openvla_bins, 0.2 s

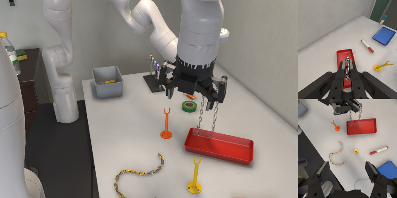R 94 0 624, 2 61 79, 92 30 -26, 85. L 187 -25 830, 67 74 1, -49 46 -74, 8. Camera 636, 0 -85 -53

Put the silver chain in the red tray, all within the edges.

128 128 128 128 128 128 255 131 145 137 128 128 129 0
